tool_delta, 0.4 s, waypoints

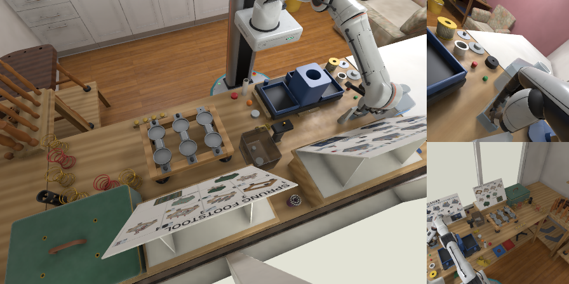R 678 775 557, 7 100 5, 80 -8 59, 0, tips 22 51 177, 23 83 178, 9 62 94, -14 59 84, -30 58 76. Base. Camera 798, -2 89 46, 100 2 0

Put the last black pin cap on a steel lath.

R501500503499500500501t500499500i500500500m500500500r500500500l501500500 B500500500
